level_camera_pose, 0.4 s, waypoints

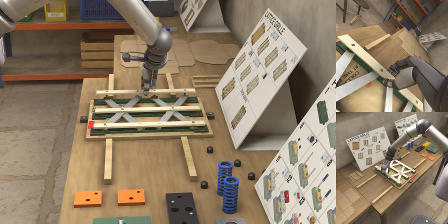R -61 577 1489, -12 99 -1, -7 0 100, 17, tips 12 24 105, 19 53 106, 3 54 105, -10 54 102. Base. Camera 628, 0 40 92, 100 -1 0
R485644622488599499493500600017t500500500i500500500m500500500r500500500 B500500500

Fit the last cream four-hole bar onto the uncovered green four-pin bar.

R485645622487599499493500600002t501521493i498489496m500495498r500497499
